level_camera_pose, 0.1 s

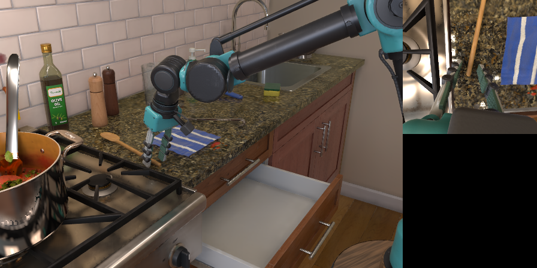R -126 478 962, -21 95 22, 73 0 68, 39. Camera 1414, 0 39 92, 100 0 0
R468620490479595522573500568039

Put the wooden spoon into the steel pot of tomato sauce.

R469621490479595522573500568039
